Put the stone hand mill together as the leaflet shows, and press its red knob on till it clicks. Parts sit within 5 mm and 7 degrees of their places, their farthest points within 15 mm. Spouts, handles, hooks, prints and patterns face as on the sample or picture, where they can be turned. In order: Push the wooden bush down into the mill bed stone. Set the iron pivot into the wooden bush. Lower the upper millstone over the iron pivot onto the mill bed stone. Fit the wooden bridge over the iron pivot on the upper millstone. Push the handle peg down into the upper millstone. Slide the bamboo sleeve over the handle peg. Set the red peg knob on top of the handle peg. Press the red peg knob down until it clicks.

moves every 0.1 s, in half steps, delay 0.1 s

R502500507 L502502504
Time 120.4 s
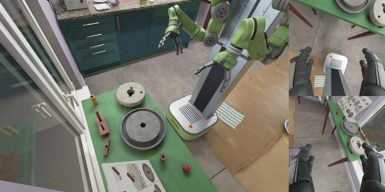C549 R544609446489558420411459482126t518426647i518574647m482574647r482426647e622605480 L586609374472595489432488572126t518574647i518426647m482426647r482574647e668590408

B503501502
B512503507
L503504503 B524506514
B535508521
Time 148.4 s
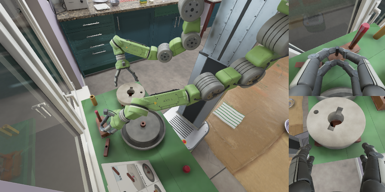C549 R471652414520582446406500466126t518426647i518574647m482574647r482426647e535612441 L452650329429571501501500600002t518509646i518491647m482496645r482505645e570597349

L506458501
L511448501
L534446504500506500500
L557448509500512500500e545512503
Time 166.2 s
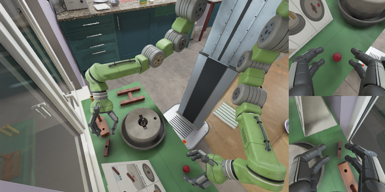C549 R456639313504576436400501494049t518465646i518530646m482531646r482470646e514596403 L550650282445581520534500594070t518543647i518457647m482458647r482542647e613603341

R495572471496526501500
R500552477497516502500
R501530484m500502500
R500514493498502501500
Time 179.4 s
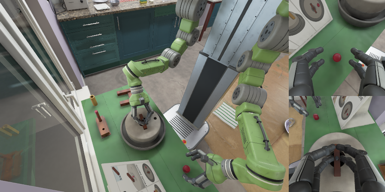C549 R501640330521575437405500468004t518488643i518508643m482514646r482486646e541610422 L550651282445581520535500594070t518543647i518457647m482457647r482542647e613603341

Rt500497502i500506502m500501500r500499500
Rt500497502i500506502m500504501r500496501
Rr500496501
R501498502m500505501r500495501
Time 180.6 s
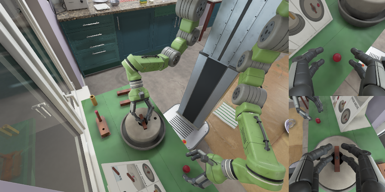C549 R500632331521575437405500468021t518482646i518519647m482519647r482481647e541607422 L550651282445581520535500594070t518543647i518457647m482457647r482542647e613603341

hold
Rt500498500i500502500m500502500r500498500
R501488502t500492500i500507500m500508500r500493500
R498476504t500492500i500508500r500492500
R483466511500508500500
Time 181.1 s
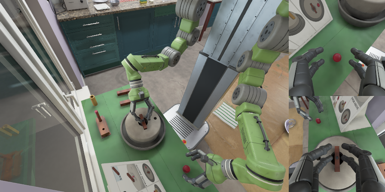C549 R500630331521575437405500468030t518477647i518523647m482523647r482477647e540606421 L550651282445581520535500594070t518543647i518457647m482457647r482542647e613603341

R462464519500516500500
R439474529500526500500t500499500
R422488537500532500500
R415498540500536500500
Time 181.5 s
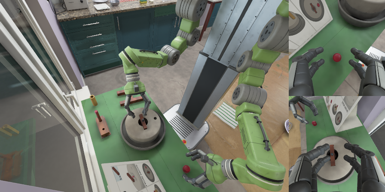C549 R490624335512575435402500482038t518473647i518527647m482526647r482473647e538604423 L550651282445581520535500594070t518543647i518457647m482457647r482542647e613603341

R414500539498538501500
R414504539498538501500
R412506540500536500500
R412516540500536500500
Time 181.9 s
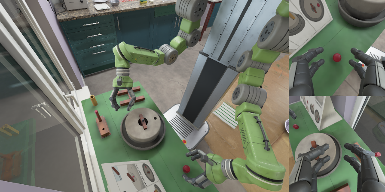C549 R471625343495575434400501509038t518473647i518527647m482527647r482473647e535605424 L550651282445581520535500594070t518543647i518457647m482457647r482542647e613603341

R416528539501538502500
R423544534500534503500
R432556527498530501500
R444560513498522501500
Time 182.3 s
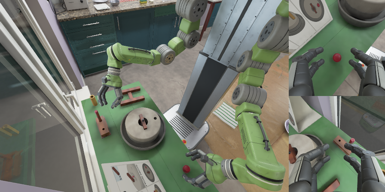C549 R455631350480575437405501531038t518473647i518527647m482527647r482473647e532606425 L550651282445581520535500594070t518543647i518457647m482457647r482542647e613603341

R460556498501516502500
R473548485
R483540475500504503500
R490530477
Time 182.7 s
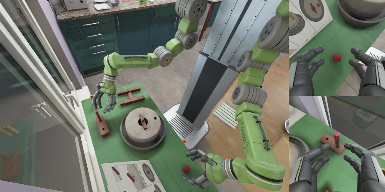C549 R445643350473575440409501542038t518473647i518527647m482527647r482473647e529608424 L550651282445581520535500594070t518543647i518457647m482457647r482542647e613603341

R495520484 L501498502
R498510491
R499504496
hold
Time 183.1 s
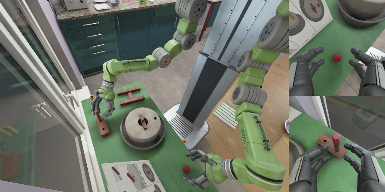C549 R443648346472575440409500542038t518473647i518527647m482527647r482473647e528609422 L550651282445581520535500594070t518543647i518457647m482457647r482542647e613603341

hold
hold
R502504499t500505500i500494500m500494500r500506500
R500508497t500511500i500489500m500489500r500512500
R499506498t500512500i500487500m500487500r500513500
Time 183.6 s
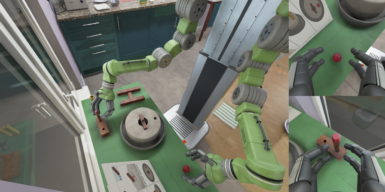C549 R443649346472575440409500542033t518476647i518524647m482524647r482476647e528609422 L550651282445581520535500594070t518543647i518457647m482457647r482542647e613603341

R500500500t500511500i500488500m500489500r500511500
Rt500508497i500487495m500487495r500513495
Rt500518491i500473486m500473486r500527486
Rt500528484i500461474m500464475r500536475
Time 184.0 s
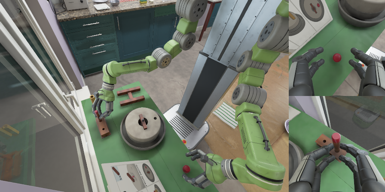C549 R443649345472575440409500542011t518486646i518513646m482508644r482492644e527609422 L550651282445581520535500594070t518543647i518457647m482457647r482542647e613603341

Rt500529483i500461474m500468477r500532477
Rt500529483i500460473m500468477r500532477
Rt500523488i500466480m500474484r500526484
Rt500517492i500474487m500482490r500518490
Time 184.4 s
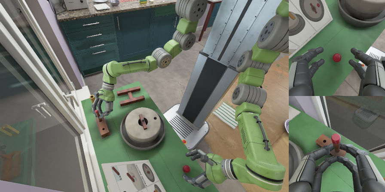C549 R443649345472575440409500542008t518488645i518512646m482505643r482495643e527609422 L550651282445581520535500594070t518543647i518457647m482457647r482542647e613603341

Rt500512494i500481491m500488494r500512494
hold
hold
R501486502
R501472502
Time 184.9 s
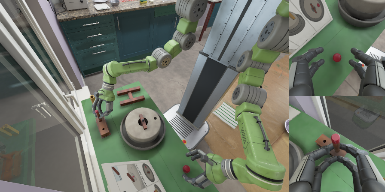C549 R443649345472575440409500542009t518487646i518512646m482505643r482494643e527609422 L550651282445581520535500594070t518543647i518457647m482457647r482542647e613603341

R503456500500498500500
R508444501500496500500
R520432500500490500500
R536426500500484500500
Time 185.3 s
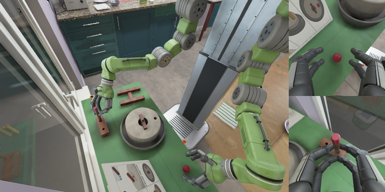C549 R443641345472574439409500541009t518487646i518512646m482505643r482494643e527607421 L550651282445581520535500594070t518543647i518457647m482457647r482542647e613603341

R549418498499478498500t500515493i500479489m500485492r500515492
R560418497500472497500t500518491i500474486m500481489r500519489
R569422495500468500500t500521489i500470483m500477486r500523486
R575436496500464500500t500524487i500467480m500474483r500526483
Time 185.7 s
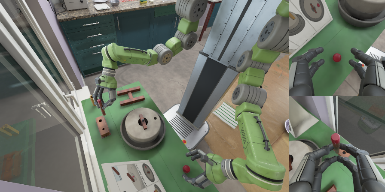C549 R453625345482574436404500527009t518487646i518512646m482505643r482495643e528602422 L550651282445581520535500594070t518543647i518457647m482457647r482542647e613603341

R579454495499462498500t500527485i500463477m500471480r500530480
R580468496500462497500t500529482i500460472m500468476r500533476
R582482495500462497500t500528483i500460473
R582492495499460498500t500528483
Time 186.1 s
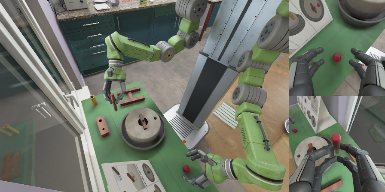C549 R470614343498574433400500502008t518488645i518512646m482505643r482495643e531599422 L550651282445581520535500594070t518543647i518457647m482457647r482542647e613603341

R581500493499460498500m500468477
R581504493500462497500
R582508495500462497500
R582516495499460498500
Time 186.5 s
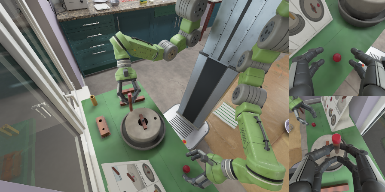C549 R489614342519574436404500472008t518488645i518512646m482505643r482495643e536598423 L550651282445581520535500594070t518543647i518457647m482457647r482542647e613603341

R581526493499460498500
R581536493500462497500
R575540496500466497500
R563544497499470498500t500526486i500462476m500470480r500530480
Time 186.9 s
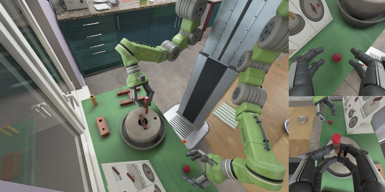C549 R504619340535574442414501449008t518488645i518512646m482505643r482495643e539598423 L550651282445581520535500594070t518543647i518457647m482457647r482542647e613603341

R540536500499480498500t500523487i500466479m500474483r500526483
R517526502t500517492i500474487m500481490r500519490
R505514504t500512495i500481491m500488494r500512494
hold
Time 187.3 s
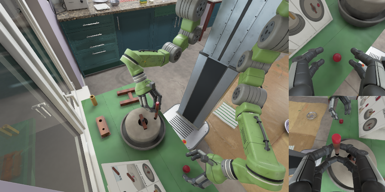C549 R514627340543574448422502437009t518488645i518512646m482505643r482495643e541601423 L550651282445581520535500594070t518543647i518457647m482457647r482542647e613603341

R501500502
hold
hold
hold
R500502503
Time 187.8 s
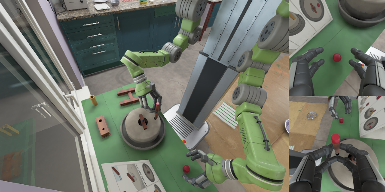C549 R514627340543574448422502437009t518487646i518512646m482505643r482495643e541601423 L550651282445581520535500594070t518543647i518457647m482457647r482542647e613603341

R499504506500498503500
R499508506
R498510504501500502500
R500512503
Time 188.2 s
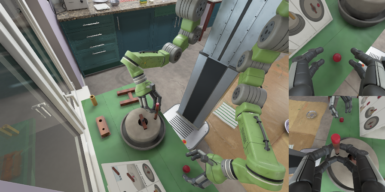C549 R514629341543574448423501437009t518487646i518512646m482505643r482495643e542602424 L550651282445581520535500594070t518543647i518457647m482457647r482542647e613603341

R500514503
R500518503
R500520503
R502524503t500517492i500477489m500483491r500517491
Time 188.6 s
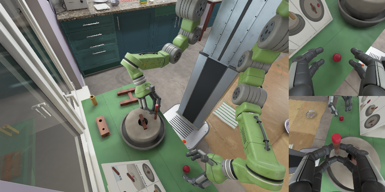C549 R513632341543574448423500437009t519487646i518512646m482505643r482495643e542603424 L550651282445581520535500594070t518543647i518457647m482457647r482542647e613603341

R502522503t499520490i500473486m500479488r500521488
R502522503t499522488i500468482m500475484r500525484
Rt499524486i500465479m500472481r500528481
R502518503t499526485i500461474m500469478r500531478
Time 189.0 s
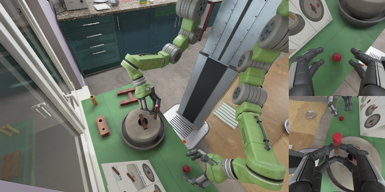C549 R513632340543574447422500437008t519489645i518512645m482505643r482495643e542604424 L550651282445581520535500594070t518543647i518457647m482457647r482542647e613603341

Rt499527484i500459472m500467476r500533476
hold
hold
R502508503t500515493i500477489m500482490r500518490
R502500503t500499500i500499500m500499500r500501500
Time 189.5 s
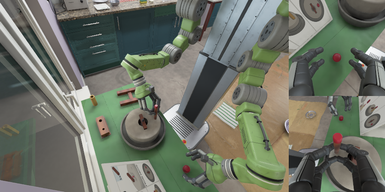C549 R513632341543574448422500437008t519489645i518513645m482505643r482495643e542604424 L550651282445581520535500594070t518543647i518457647m482457647r482542647e613603341

R504500502i500501500m500501500r500499500
Rt500499500i500501500m500501500r500499500
Rt500499500i500501500m500501500r500499500
Rt500498500i500501500m500502500r500498500
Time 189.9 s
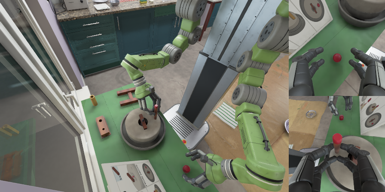C549 R513632341543574449423501437013t519486645i518515646m482507644r482493644e542603424 L550651282445581520535500594070t518543647i518457647m482457647r482542647e613603341

Rt500493501i500505500m500509501r500491501
Rt499494501i500506500m500511502r500489502
Rm500510502r500490502
Ri500502501
